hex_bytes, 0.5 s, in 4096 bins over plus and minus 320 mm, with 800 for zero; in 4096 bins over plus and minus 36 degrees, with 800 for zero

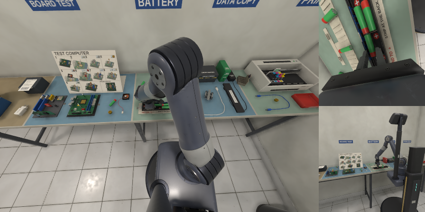R -37 643 414, 22 93 30, -1 31 -95, 24. Base. Head 5 58. Camera 1480, 0 85 53, 100 0 0

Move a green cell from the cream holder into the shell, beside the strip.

8137ED7CD64C811799ED4800800800800800
